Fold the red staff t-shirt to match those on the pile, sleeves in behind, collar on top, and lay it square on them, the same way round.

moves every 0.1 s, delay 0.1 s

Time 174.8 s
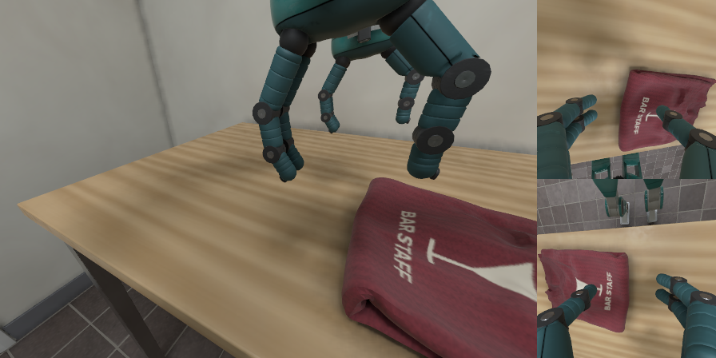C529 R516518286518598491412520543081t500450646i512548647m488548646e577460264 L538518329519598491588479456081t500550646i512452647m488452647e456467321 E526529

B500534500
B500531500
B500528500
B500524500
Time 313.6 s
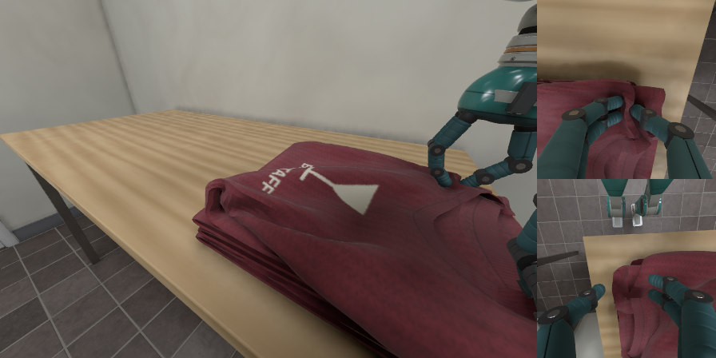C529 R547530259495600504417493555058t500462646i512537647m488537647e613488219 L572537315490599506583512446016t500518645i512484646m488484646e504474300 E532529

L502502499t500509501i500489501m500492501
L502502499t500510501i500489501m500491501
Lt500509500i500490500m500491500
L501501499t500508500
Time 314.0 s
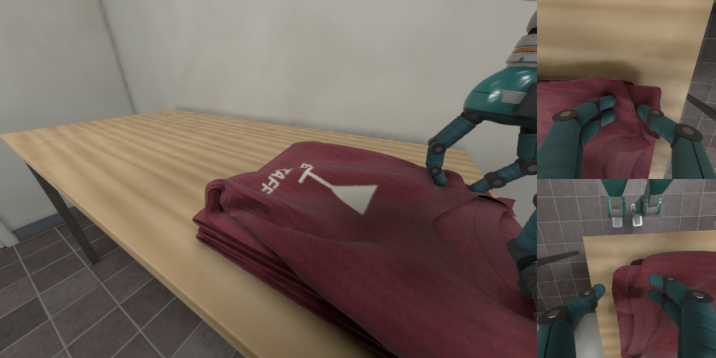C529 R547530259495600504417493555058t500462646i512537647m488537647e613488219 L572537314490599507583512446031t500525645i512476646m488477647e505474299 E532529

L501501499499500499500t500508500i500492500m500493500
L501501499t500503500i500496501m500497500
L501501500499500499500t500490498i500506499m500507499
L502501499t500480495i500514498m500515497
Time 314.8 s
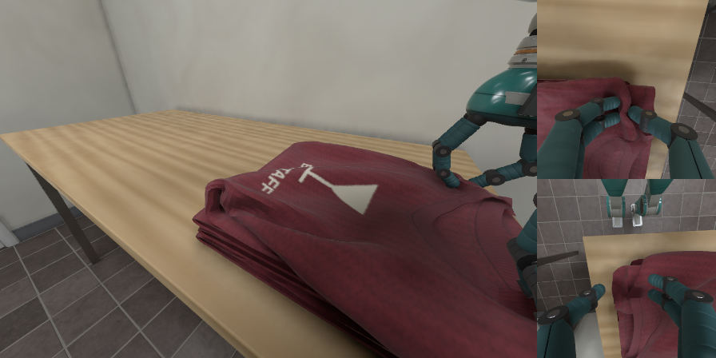C529 R547530259495600504417493555058t500462646i512537647m488537647e613488219 L573537313492600505583509445004t500508639i512486643m488488642e505474298 E532529

L502500499t500512505i500493503m500492503
L502499499499500499500t500523505i500483503m500481503
L502498499t500521504i500482503m500481503
L501494500i500482502m500481502
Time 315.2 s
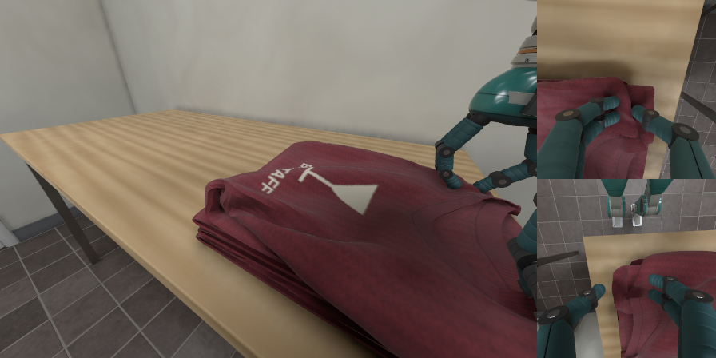C529 R547530259495600504417493555058t500462646i512537647m488537647e613488219 L574537313493600504583508445029t500524644i512477646m488478646e505474298 E532529

L500490500i500487501m500486501
L500486500i500494500m500496500
L500484500t500503500m500499500
L499487501t500503500i500501500
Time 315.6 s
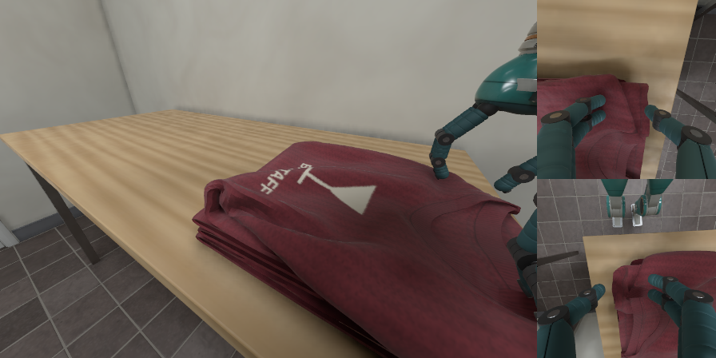C529 R547530259495600504417493555058t500462646i512537647m488537647e613488219 L575533313493600504583508445054t500534646i512463647m488463647e505472298 E532529

L498492501t500505500i500499500m500498500
L497493502m500498500
L496491503t500505500i500497500m500497500
L495488505m500497500
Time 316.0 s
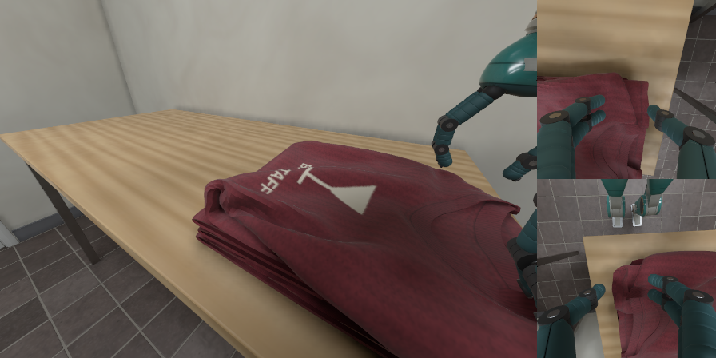C529 R547530259495600504417493555058t500462646i512537647m488537647e613488219 L574528313493600504583508445058t500538645i512462647m488463647e504469300 E532529

L493486505500500499500t500504500i500496500m500496500
L493483505t500503500m500496500
L492482506t500504500i500496500m500496500
L492482506t500504500i500496500m500496500
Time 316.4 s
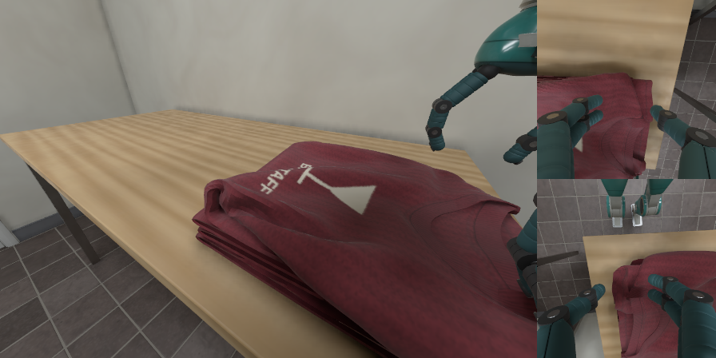C529 R547530259495600504417493555058t500462646i512537647m488537647e613488219 L571522315494600504583507445067t500542645i512459647m488459647e500465304 E532529

L492482506t500504500i500496500m500496500
L492482507499500500500t500504500i500496500m500496500
L492482507t500504500i500496500m500496500
L492482506t500504500i500496500m500496500
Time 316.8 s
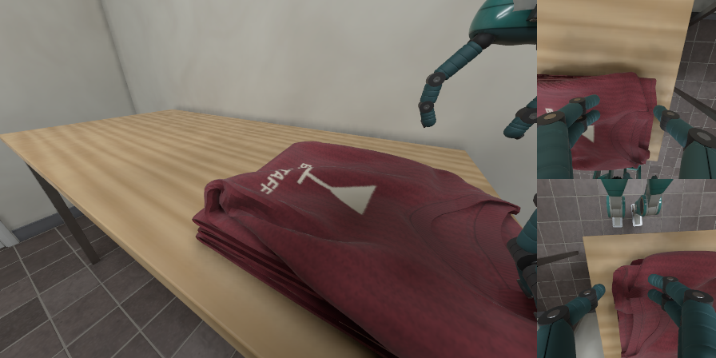C529 R547530259495600504417493555058t500462646i512537647m488537647e613488219 L568515318494600504584507445074t500546646i512455647m488455647e497462306 E532529

L493482506t500504500i500496500m500496500
L492482506500500499500t500504500i500496500m500496500
L492482506i500496500m500496500
L492481506t500504500i500495500m500496500
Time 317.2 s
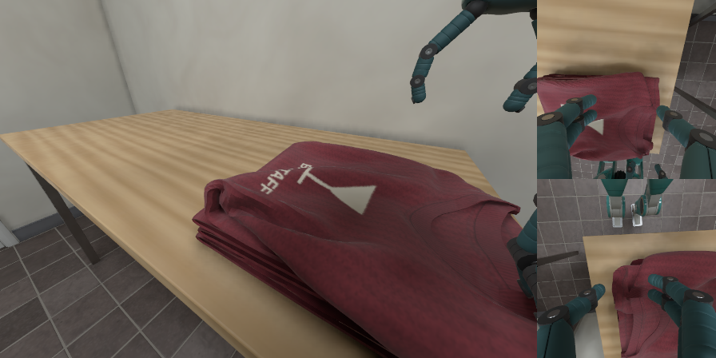C529 R547530259495600504417493555058t500462646i512537647m488537647e613488219 L564507320495600503584506445083t500551646i512451647m488451647e494458309 E532529

L492482506
L492483506t500505500i500495500m500495500
L493485505
L495487504t500505500i500496500m500495500
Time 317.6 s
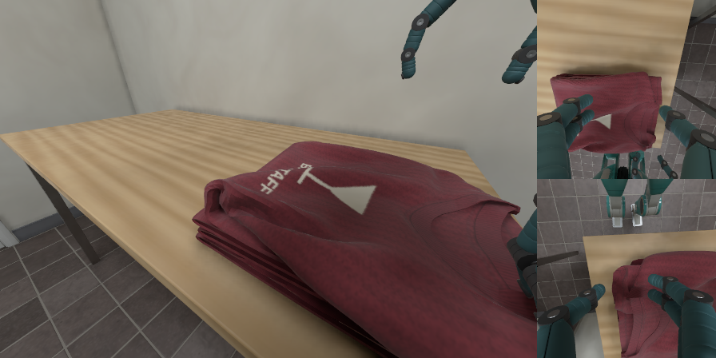C529 R547530259495600504417493555058t500462646i512537647m488537647e613488219 L561499323495600503584506445091t500555646i512446647m488447647e491454311 E532529

L496489504499500500500t500503500
L497492503t500505500i500496500m500495500
L497495502t500503500
hold
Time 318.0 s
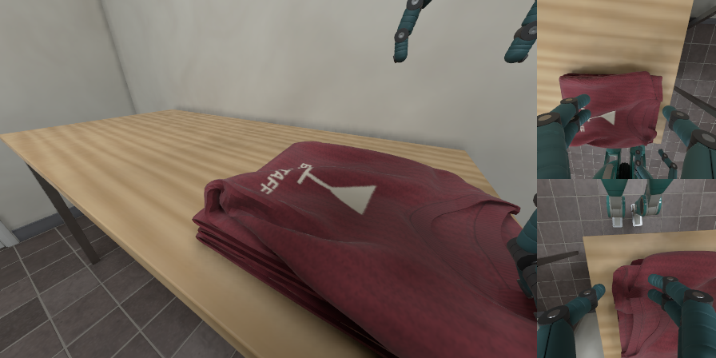C529 R547530259495600504417493555058t500462646i512537647m488537647e613488219 L559494324496600502584505445100t500559646i512442647m488442647e490451311 E532529

Li500498499m500499499
Li500499499
hold
L500500500t500497500i500503500m500503500
L498500500t500494501i500504501m500504501
L496500500t500497500i500503500m500504500
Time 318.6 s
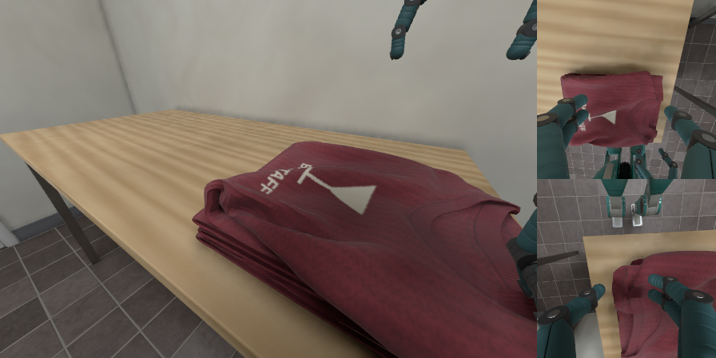C529 R547530259495600504417493555058t500462646i512537647m488537647e613488219 L558494324495600502584505445104t500561646i512440646m488440646e489451311 E532529

L493501499500500499500t500497500i500504500m500504500
L491502498i500504500m500504500
L489503499499500499500i500504500m500504500
L488503498499500499500t500498500i500505500m500505500
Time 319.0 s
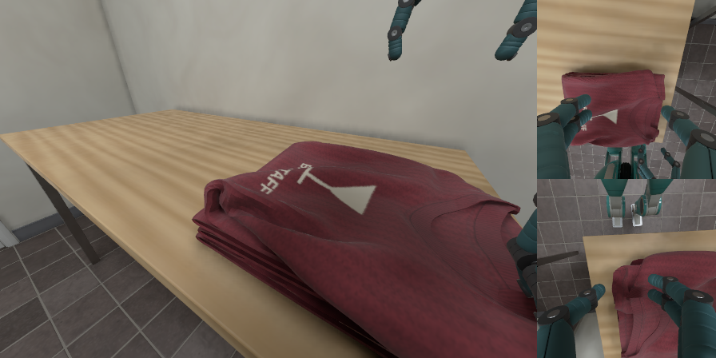C529 R547530259495600504417493555058t500462646i512537647m488537647e613488219 L555494324496600503584504445094t500557646i512445647m488445647e484452315 E532529

L485504498499500499500t500497500m500505500
L482504497499500499500t500493500i500504500m500505500
L480505497499500498500t500497500i500505500m500505500
L480506496499500498500t500494500i500505500m500505500
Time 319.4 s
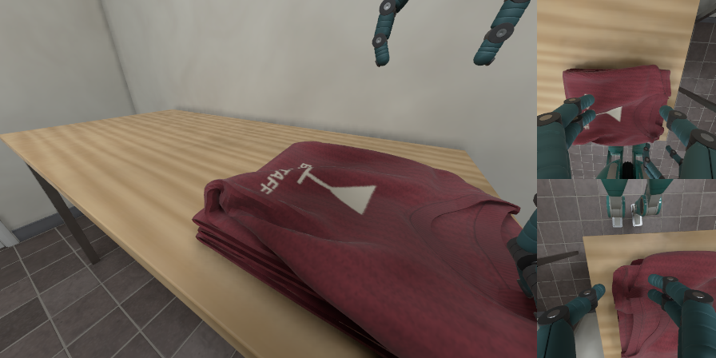C529 R547530259495600504417493555058t500462646i512537647m488537647e613488219 L549496323498600501584503445087t500554646i512449647m488450647e478453318 E532529

L479507496499500498500t500497500i500505500m500505500
L479507495t500494500i500505500m500505500
L479508495498500499500t500493500i500505500m500505500
L480508494498500498500i500505500m500505500
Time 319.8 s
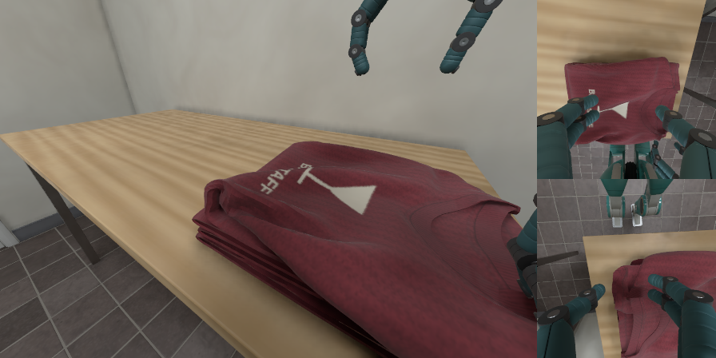C529 R547530259495600504417493555058t500462646i512537647m488537647e613488219 L540499321501600500584500445076t500548646i512454647m488455647e467455323 E532529

L480509494498500498500t500493500i500505500m500505500
L481509493499500498500t500497500i500505500m500505500
L482509492499500498500t500496500i500505500m500505500
L482509492t500496500i500505500m500505500
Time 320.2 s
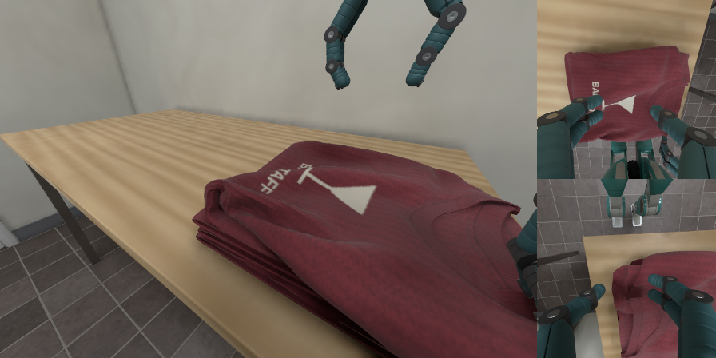C529 R547530259495600504417493555058t500462646i512537647m488537647e613488219 L531504318504600498583495445063t500541646i512461647m488461647e454458327 E532529

L483509492498500499500t500495500i500505500m500505500
L484510491498500498500t500495500i500505500m500505500
L484510490t500495500i500505500m500505500
L485510489499500498500t500495500i500505500m500505500
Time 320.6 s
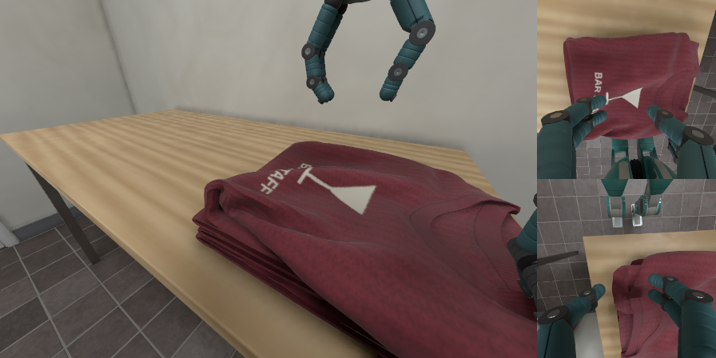C529 R547530259495600504417493555058t500462646i512537647m488537647e613488219 L525507315506600496583493445053t500536646i512465647m488466647e448460328 E532529

L486510489t500494500i500505500m500505500
L487511488499500499500t500494500i500505500m500505500
L487511488499500499500t500494500i500505500m500505500
L488512487499501499500t500494500i500505500m500505500
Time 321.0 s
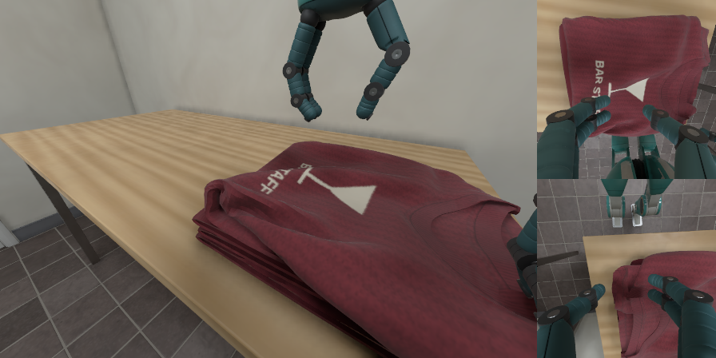C529 R547530259495600504417493555058t500462646i512537647m488537647e613488219 L518512310508600495583490445042t500530646i512471647m488471647e441462328 E532529

L488512488499500499500t500494500i500505500m500505500
L488513488499500499500t500494500i500505500m500505500
L488513488499500499500t500495500i500505500m500505500
L488514488499500499500t500494500i500505500m500505500
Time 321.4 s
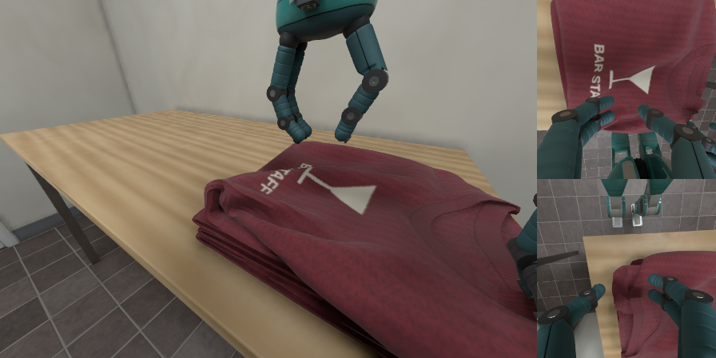C529 R547530259495600504417493555058t500462646i512537647m488537647e613488219 L512518304510599494583488445028t500522646i512477647m488478647e434465328 E532529

L490513489499500499500i500505500m500505500
L491512490t500494500i500505500m500505500
L492510491t500494500i500505500m500505500
L493509492499500499500t500494500i500505500m500505500
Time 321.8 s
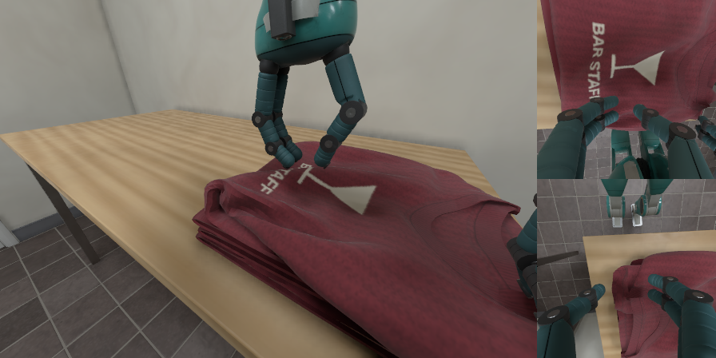C529 R547530259495600504417493555058t500462646i512537647m488537647e613488219 L508524299511599493583486445016t500516646i512483647m488483647e431468328 E532529

L495507493t500494500i500505500m500505500
L496506495t500494500i500506500m500505500
L496505496t500494500i500506500m500505500
L497504497t500495500i500506500m500505500
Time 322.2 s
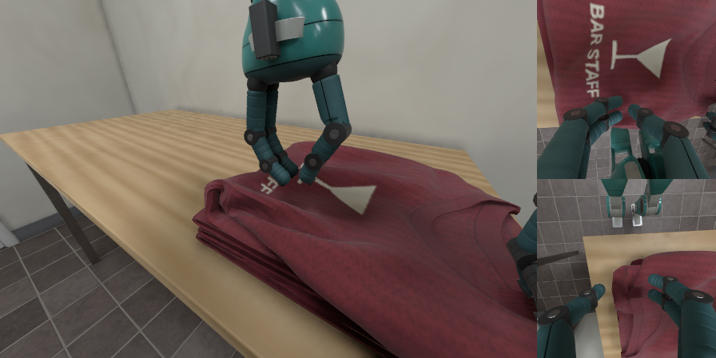C529 R547530259495600504417493555058t500462646i512537647m488537647e613488219 L506527297512599492582485445003t500509646i512488647m488489647e429469327 E532529

Li500506500m500506500
Lt500498499i500502499m500502499
Lt500491495i500507497m500507497
Lt500484491i500512494m500512494
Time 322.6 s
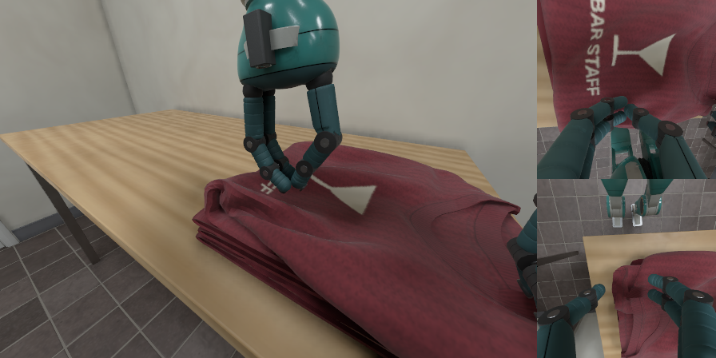C529 R547530259495600504417493555058t500462646i512537647m488537647e613488219 L505527296512599492582485445000t500505646i512494647m488493647e429469327 E532529

L500500500t500473482i500522488m500522488
Lt500479487i500517491m500517491
L500501500t500486492i500512495m500511495
L499502500t500494496i500506497m500505497
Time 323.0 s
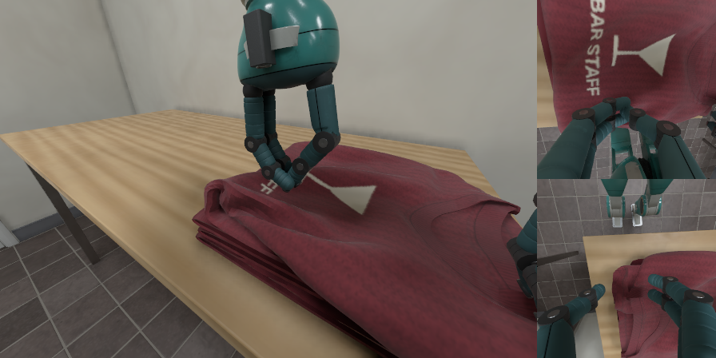C529 R547530259495600504417493555058t500462646i512537647m488537647e613488219 L505527296512599492582485445000t500500643i512497645m488497645e429470327 E532529

L499503500t500500499i500501500m500501500
L498504501t500503501i500498501m500498501
L498505501
L497505501i500499500
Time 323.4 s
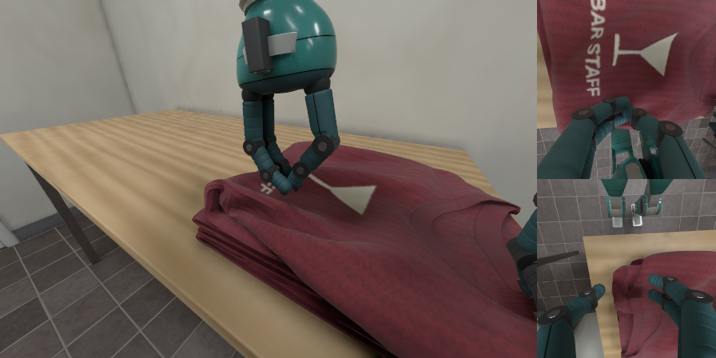C529 R547530259495600504417493555058t500462646i512537647m488537647e613488219 L505528296512599492582485445000t500503644i512496646m488496646e428470327 E532529

L497505501
L497505501
L497505500
L497505501t500497499i500501499m500501499
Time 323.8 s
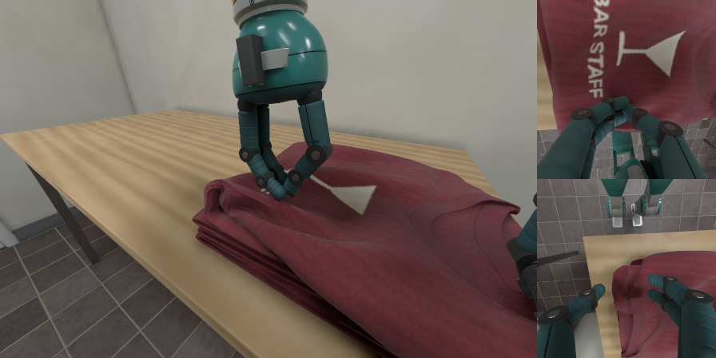C529 R547530259495600504417493555058t500462646i512537647m488537647e613488219 L504531297512599492582485445000t500503644i512495646m488495646e427471327 E532529

L497505501t500486493i500510495m500510495
L496504501t500476485i500518490m500518490
L496504501t500474482i500521488m500521488
L496504502
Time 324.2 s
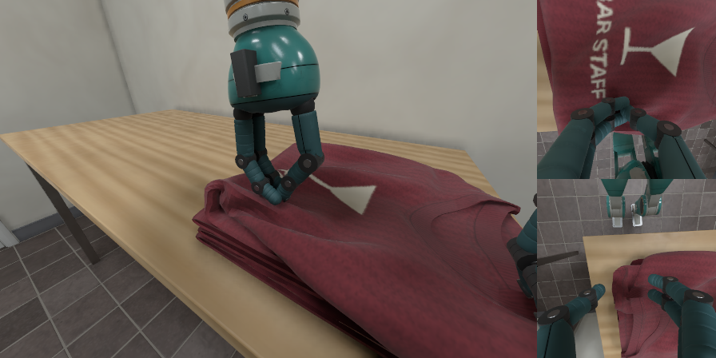C529 R547530259495600504417493555058t500462646i512537647m488537647e613488219 L502533297512599492582485445000t500500643i512496645m488496645e425472327 E532529

L496504502t500477484i500520489
L496504502t500479485
L496503501500499500500
L495503502
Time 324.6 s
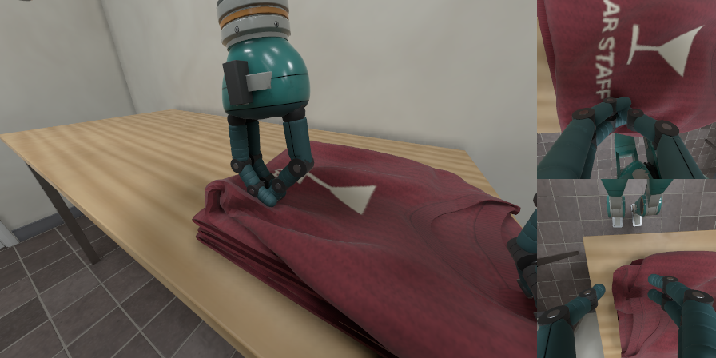C529 R547530259495600504417493555058t500462646i512537647m488537647e613488219 L501534298512599492582485445000t500497642i512498644m488498644e423472326 E532529

L495502503
L495501503
L495501502
L494501502
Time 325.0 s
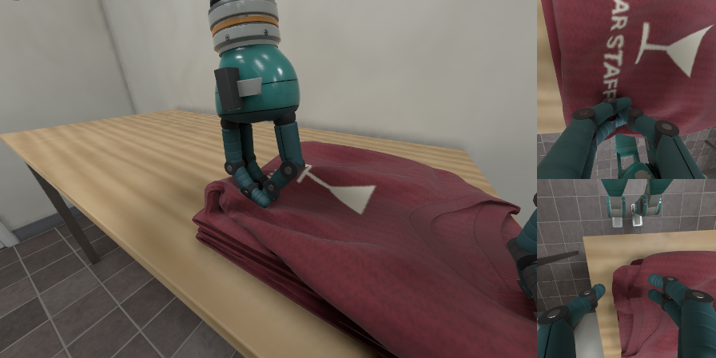C529 R547530259495600504417493555058t500462646i512537647m488537647e613488219 L499535299512599492583485446000t500497642i512498644m488498644e421472326 E532529

L494501502
L495501502
L495501503
L495501503
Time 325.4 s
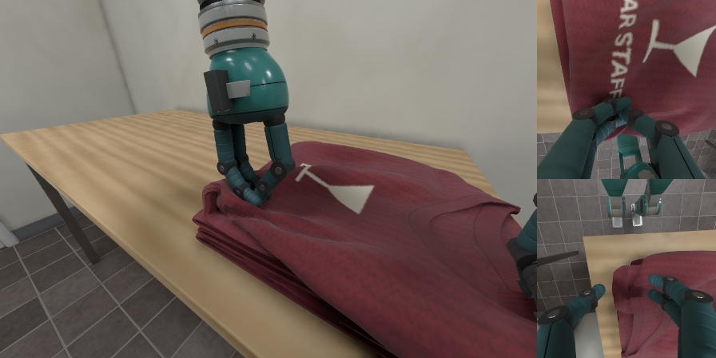C529 R547530259495600504417493555058t500462646i512537647m488537647e613488219 L496536299512599492583485446000t500497642i512498644m488498644e418472325 E532529

L495500503e494494498
L495500502
L495500502
R500500500 L494501503
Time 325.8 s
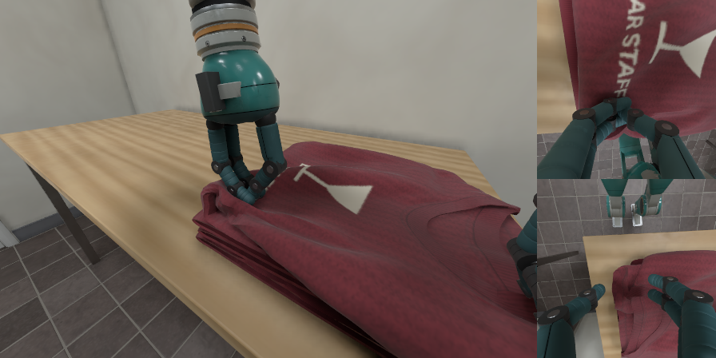C529 R547530259495600504417493555058t500462646i512537647m488537647e613488219 L494536301512599492583485446000t500497642i512498644m488498644e415470324 E532529

L495501503
L495501502
L495500502
L494500503
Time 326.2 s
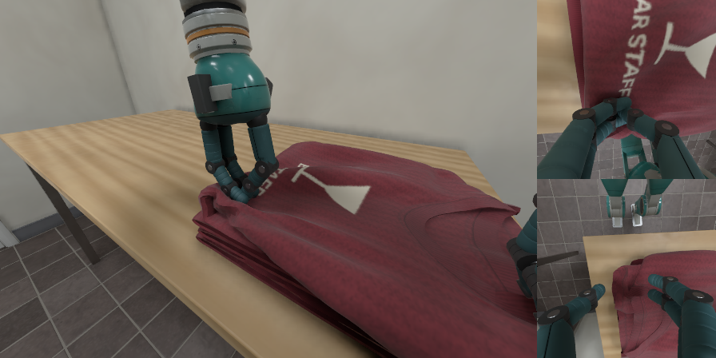C529 R547530259495600504417493555058t500462646i512537647m488537647e613488219 L492536302513599492583485446000t500497642i512499644m488498644e413470323 E532529

L494501503m500518490
L495501503
L495500503
L495500503
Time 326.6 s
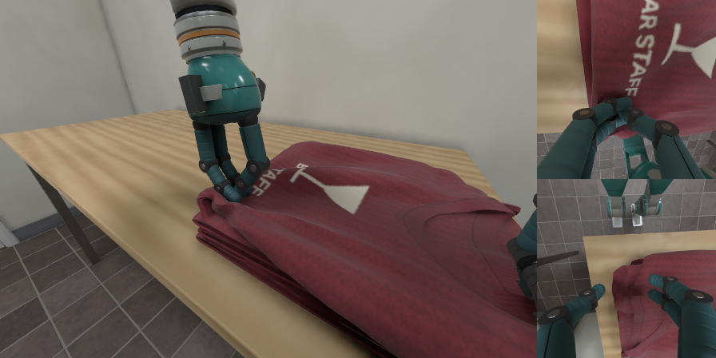C529 R547530259495600504417493555058t500462646i512537647m488537647e613488219 L489536303513599492583485446000t500497642i512499644m488498644e409468322 E532529

L495501502
L495501502
L494500503
L494500503
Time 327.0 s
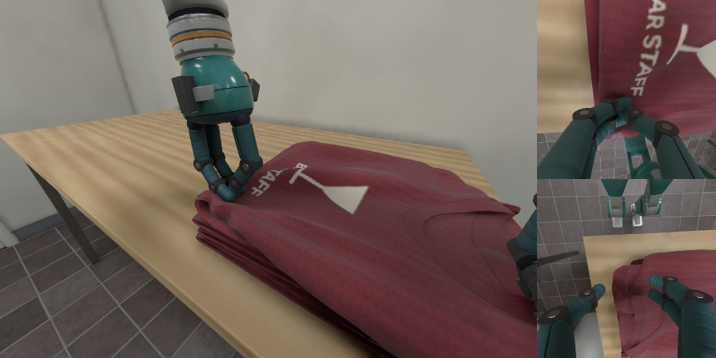C529 R547530259495600504417493555058t500462646i512537647m488537647e613488219 L487537304512599492583485446000t500497642i512499644m488498644e408468321 E532529

L495500503
L495501503
L494501503501500500500
L495500502
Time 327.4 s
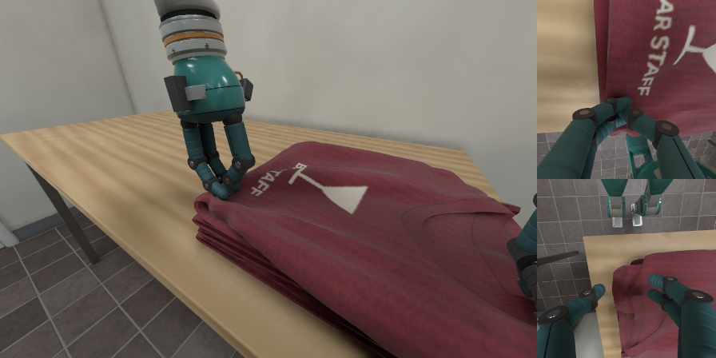C529 R547530259495600504417493555058t500462646i512537647m488537647e613488219 L485537305513599491583485446000t500497642i512499644m488498644e405467320 E532529

L496500502
L496500502
L497500502
hold
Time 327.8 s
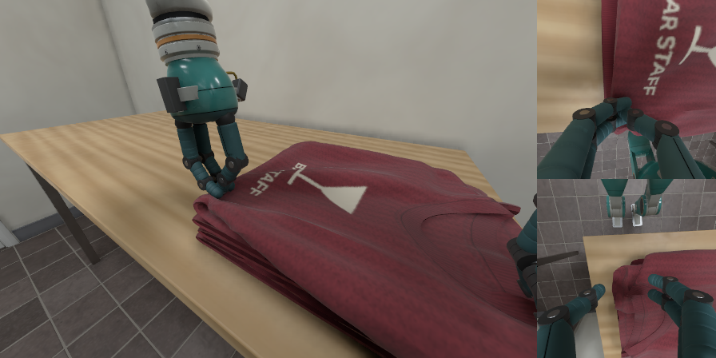C529 R547530259495600504417493555058t500462646i512537647m488537647e613488219 L483537306513599492583485446000t500497642i512499644m488498644e403466318 E532529

hold
R500499501t500497500i500502500m500502500 L500499500
R499498501t500496500i500504500m500504500 L500497500
R499496501 L500494500
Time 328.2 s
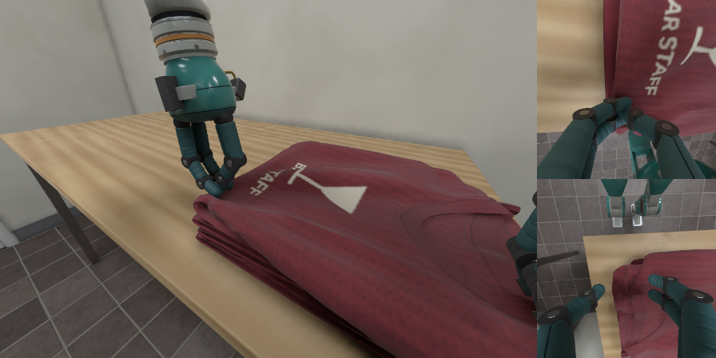C529 R547530259495600504417493555060t500461646i512538647m488538647e613488219 L483536306513599492583485446000t500497642i512499644m488498644e403466318 E532529

R499496501t500497500i500504500m500504500 L499493500
R498495501t500498500 L499491500
R497494502499499499500t500497500i500503500m500503500 L499490501
R497493502i500502500m500502500e498491509 L500489501
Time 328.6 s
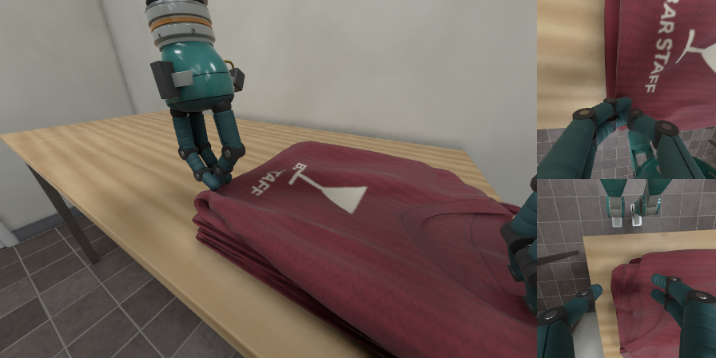C529 R546528260495600504417494555067t500458646i512542647m488542647e612487221 L483533306513599492583485446000t500497642i512499644m488498644e402464318 E532529

R497492503t500497500i500502500m500502500e499488508 L500488500
R497491503m500502500e498489507 L500486500t500488491i500510494m500511494
R496489503499501499500t500497500i500503500m500503500 L500485501t500501499i500501499m500501499
R495490503t500498500i500502500m500502500 L501487501t500520503i500485502m500486502
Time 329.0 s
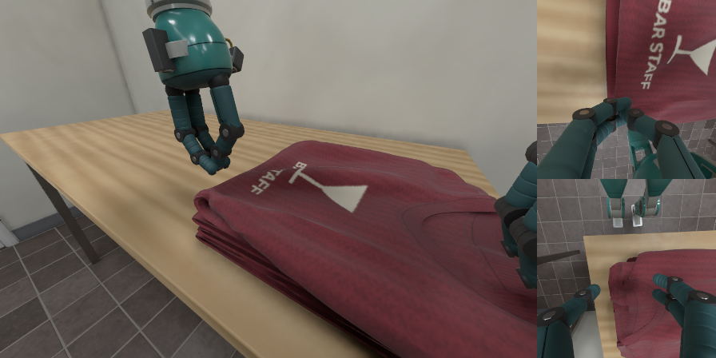C529 R545524261496600503416495555072t500455646i512544647m488544647e611482224 L482527307513599492583485446000t500498642i512498644m488498644e402461317 E532529

R495489504499500499500t500497500i500503500m500503500e496486509 L503487502t500513503i500492502m500492502
R495488505t500498500e496481509 L505487503500500501500t500520503i500485502m500485502
R494488505500500499500t500498500i500503500m500503500e495481510 L507487505t500508502i500494502m500494502
R493489504499500499500 L510488506t500513501i500488501m500488501
